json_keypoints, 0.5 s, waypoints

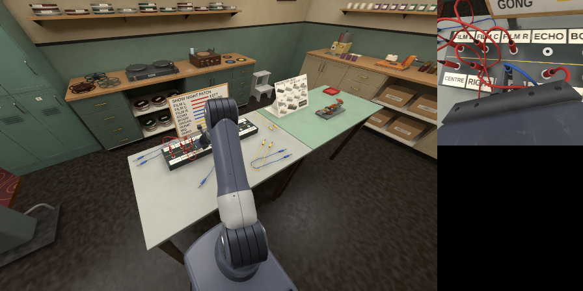R 667 -117 75, 61 22 -76, 34 -94 0, 13. Base. Head -31 45. Camera 9 111 762, 60 -37 -71, -52 -85 0
{"arm": {"points": [594.4, -142.8, 167.0, 661.9, -101.4, 75.4, 672.9, -132.0, 75.5]}, "base": [0.0, 0.0, 0.000], "head": [-0.549, 0.787]}

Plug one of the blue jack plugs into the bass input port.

{"arm": {"points": [594.7, -141.7, 153.0, 663.8, -106.7, 60.7, 670.6, -125.9, 60.9]}, "base": [0.2, 0.0, 0.000]}
